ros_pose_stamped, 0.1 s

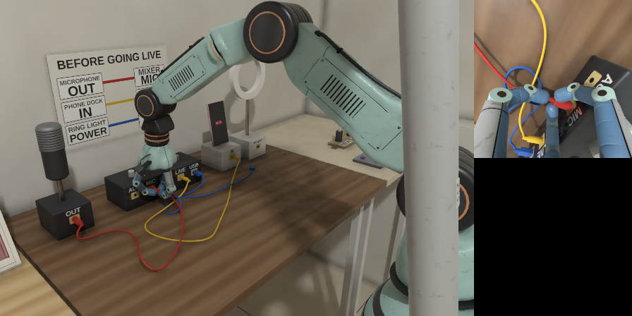R 582 116 33, 9 0 -100, 100 -3 9, 11, tips 0 -14 131, 13 4 131, -12 5 132. Base. Camera -166 620 493, 63 -68 -38, -73 -68 0
pose: {position: {x: 0.5820, y: 0.1155, z: 0.0334}, orientation: {x: 0.715, y: 0.697, z: 0.033, w: 0.032}}
gripper: {position: 0.0112}
thumb: {thumb_x: 0.0000, thumb_y: -0.0143, thumb_z: 0.1314}
index: {index_x: 0.0130, index_y: 0.0035, index_z: 0.1314}
middle: {middle_x: -0.0118, middle_y: 0.0054, middle_z: 0.1318}
base: {forward: 0.0000, left: 0.0000, turn_left: 0.000}

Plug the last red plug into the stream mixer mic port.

pose: {position: {x: 0.5818, y: 0.1155, z: 0.0345}, orientation: {x: 0.716, y: 0.696, z: 0.032, w: 0.032}}
gripper: {position: 0.0000}
thumb: {thumb_x: 0.0000, thumb_y: -0.0101, thumb_z: 0.1293}
index: {index_x: 0.0060, index_y: 0.0027, index_z: 0.1274}
middle: {middle_x: -0.0058, middle_y: 0.0035, middle_z: 0.1278}
base: {forward: 0.0001, left: 0.0000, turn_left: 0.000}
